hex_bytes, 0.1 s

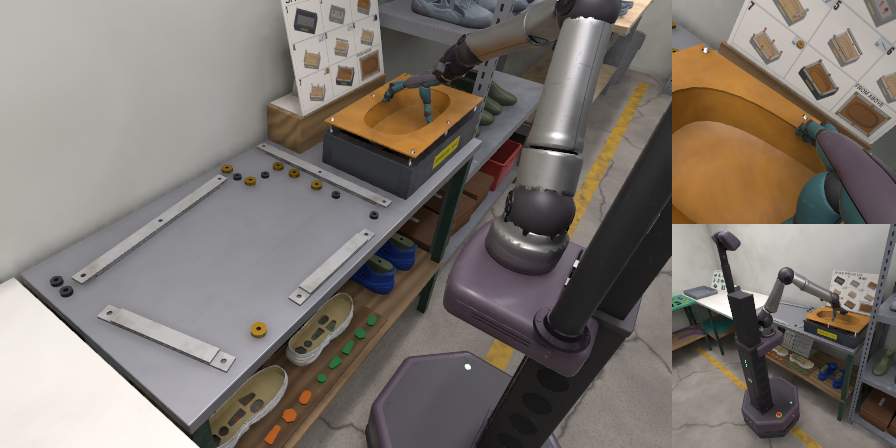R 245 570 1180, -6 100 -4, -79 -2 61, 96, tips 15 -16 119, 21 130 107, 4 130 108, -12 131 104, -31 125 83. Base. Camera 1509, 4 64 77, 100 -7 0

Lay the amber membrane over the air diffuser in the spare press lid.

7FB7FF85B800800800000800800800800800800800800800800800800800800800800800800
